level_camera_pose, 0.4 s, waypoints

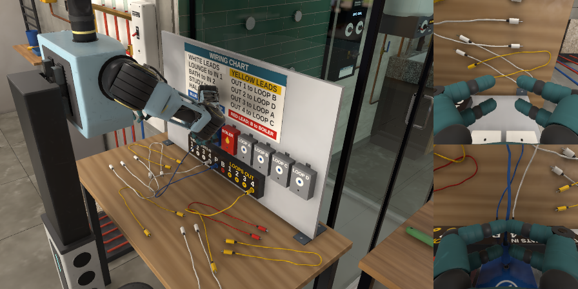R -49 702 1250, -8 99 -6, -63 0 77, 0, tips 19 -4 110, 19 6 109, -19 11 107, -19 -11 107. L -334 681 1431, 3 100 2, -63 0 78, 24, tips 19 20 109, 19 -20 109, -19 -20 109, -19 20 109. Base. Camera 884, 0 49 87, 100 -1 0
R488675563492599494437500577000t500500500i500500500m500500500r500500500 L416670608503600502437500578024t500500500i500500500m500500500r500500500 B500500500

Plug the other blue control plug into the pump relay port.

R490675565493600494437500577000t500515487i500480480m500484489r500516489 Lt500501500i500499500r500501500
